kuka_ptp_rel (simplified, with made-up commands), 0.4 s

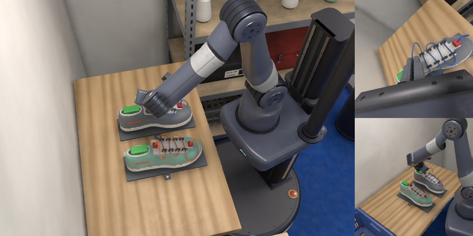R joints 7 27 102 -48 66 148, 401 -191 182, -16 -66 -73, -81 51 -28, 4. Torso joints 540. Base. Camera 706 562 1239, -27 -49 -83, -88 48 0

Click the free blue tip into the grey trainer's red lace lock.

PTP_REL {A1 0.21, A2 1.48, A3 0.21, A4 -1.01, A5 -1.45, A6 1.72}
GRIP(0.0)
